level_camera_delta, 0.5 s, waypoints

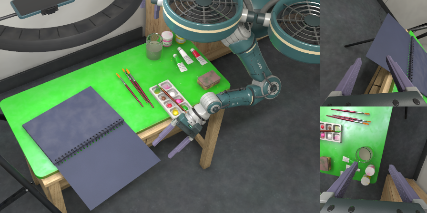R 12 1138 1374, -2 99 -15, -60 10 79, 80. L 73 1305 847, -65 65 -39, -75 -61 25, 63. Camera 1917, 4 78 62, 100 -5 0

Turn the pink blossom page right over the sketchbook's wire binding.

R500500499500500500500 L548458450498509484517
